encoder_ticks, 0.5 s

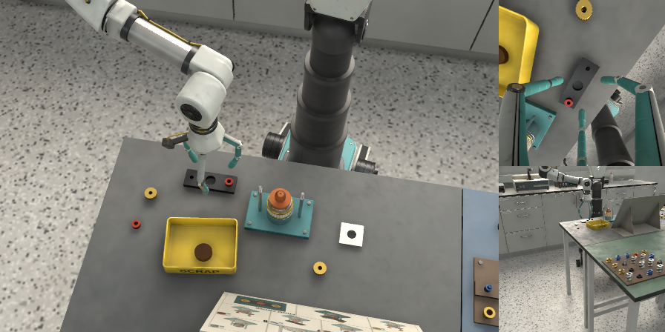R joints 52 59 -99 135 46 -77 -106, 329 -191 818, 0 1 -100, -99 -15 0, 87, tips 0 -50 199, 43 25 199, -43 25 199. Torso joints 467. Base. Camera 937 137 2065, -46 -17 -87, -34 94 -1
2642,2719,926,3582,2570,1176,842,87,0,-50,199,43,25,199,-43,25,199,467,0,0,2048

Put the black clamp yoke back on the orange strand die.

2627,2705,919,3553,2554,1195,832,87,0,-50,199,44,25,199,-44,25,199,467,0,0,2048
